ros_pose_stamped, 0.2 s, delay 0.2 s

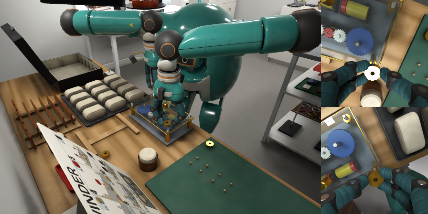R 331 -72 901, 0 0 -100, -72 -69 0, 14, tips 0 -16 145, 12 15 147, -12 14 146. L 501 70 895, -1 0 -100, 13 99 0, 14, tips 0 15 145, 12 -15 147, -12 -17 147. Base. Camera 953 273 1291, -73 -37 -57, -45 89 -1
right_pose: {position: {x: 0.3307, y: -0.0724, z: 0.9009}, orientation: {x: 0.920, y: -0.392, z: -0.001, w: 0.002}}
right_gripper: {position: 0.0140}
right_thumb: {thumb_x: 0.0000, thumb_y: -0.0165, thumb_z: 0.1448}
right_index: {index_x: 0.0115, index_y: 0.0152, index_z: 0.1466}
right_middle: {middle_x: -0.0115, middle_y: 0.0141, middle_z: 0.1463}
left_pose: {position: {x: 0.5007, y: 0.0697, z: 0.8949}, orientation: {x: -0.064, y: -0.998, z: 0.000, w: 0.004}}
left_gripper: {position: 0.0142}
left_thumb: {thumb_x: 0.0000, thumb_y: 0.0151, thumb_z: 0.1453}
left_index: {index_x: 0.0115, index_y: -0.0154, index_z: 0.1467}
left_middle: {middle_x: -0.0115, middle_y: -0.0169, middle_z: 0.1465}
base: {forward: 0.0000, left: 0.0000, turn_left: 0.000}

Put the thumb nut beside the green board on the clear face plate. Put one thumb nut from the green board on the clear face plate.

right_pose: {position: {x: 0.3310, y: -0.0715, z: 0.8819}, orientation: {x: 0.999, y: -0.032, z: 0.000, w: 0.001}}
right_gripper: {position: 0.0000}
right_thumb: {thumb_x: 0.0000, thumb_y: -0.0056, thumb_z: 0.1405}
right_index: {index_x: 0.0115, index_y: 0.0060, index_z: 0.1434}
right_middle: {middle_x: -0.0115, middle_y: 0.0060, middle_z: 0.1433}
left_pose: {position: {x: 0.4997, y: 0.0704, z: 0.8767}, orientation: {x: 0.015, y: -1.000, z: -0.004, w: 0.003}}
left_gripper: {position: 0.0001}
left_thumb: {thumb_x: 0.0000, thumb_y: 0.0030, thumb_z: 0.1403}
left_index: {index_x: 0.0115, index_y: -0.0060, index_z: 0.1432}
left_middle: {middle_x: -0.0115, middle_y: -0.0080, middle_z: 0.1438}
base: {forward: 0.0001, left: 0.0000, turn_left: 0.000}
